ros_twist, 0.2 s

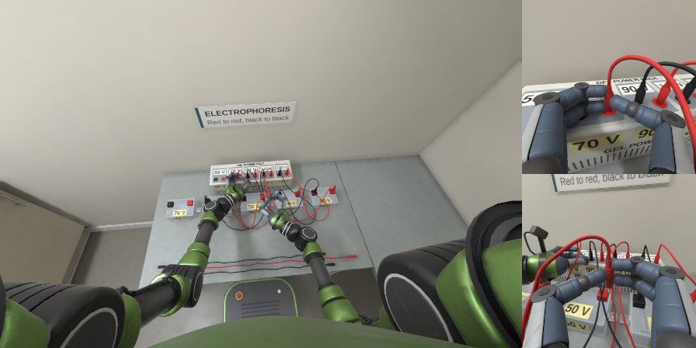R 493 -84 992, 98 21 0, 21 -97 8, 6, tips 0 -11 127, 12 11 131, -12 12 131. L 651 53 945, 97 -20 -10, -21 -98 -7, 3, tips 0 9 126, 12 -10 130, -12 -10 130. Base. Camera 101 -7 1776, 55 -5 -84, -9 -100 0

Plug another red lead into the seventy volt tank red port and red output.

right_twist: {linear: {x: 0.002, y: 0.000, z: -0.001}, angular: {x: 0.00, y: 0.00, z: 0.00}}
right_gripper: {position: 0.000}
right_thumb: {thumb_x: 0.000, thumb_y: 0.000, thumb_z: 0.000}
right_index: {index_x: 0.000, index_y: 0.000, index_z: 0.000}
right_middle: {middle_x: 0.000, middle_y: 0.000, middle_z: 0.000}
left_twist: {linear: {x: 0.002, y: 0.000, z: -0.001}, angular: {x: 0.00, y: 0.00, z: 0.00}}
left_gripper: {position: 0.015}
left_thumb: {thumb_x: 0.000, thumb_y: 0.060, thumb_z: 0.026}
left_index: {index_x: 0.000, index_y: -0.051, index_z: 0.020}
left_middle: {middle_x: 0.000, middle_y: -0.050, middle_z: 0.018}
cmd_vel: {linear: {x: 0.000, y: 0.000}, angular: {z: 0.00}}
